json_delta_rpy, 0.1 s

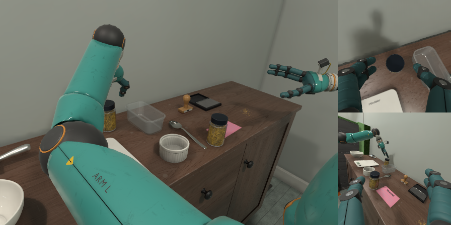R 421 -428 206, 71 70 -7, 69 -67 27, 126, tips 0 -75 146, 12 74 147, -12 74 147. L 757 27 140, 55 -19 -81, -36 -93 -2, 82, tips 0 50 146, 12 -49 147, -12 -49 147. Camera 132 330 432, 65 -61 -46, -65 -75 7

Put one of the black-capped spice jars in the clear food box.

{"right": {"position": {"x": 0.0, "y": 0.1, "z": 0.0}}, "left": {"position": {"x": 0.9, "y": -0.4, "z": -1.9}, "grip": 0.63, "thumb": {"thumb_x": 0.0, "thumb_y": -3.3, "thumb_z": 0.0}, "index": {"index_x": 0.0, "index_y": 2.2, "index_z": 0.0}, "middle": {"middle_x": 0.0, "middle_y": 2.2, "middle_z": 0.0}}}
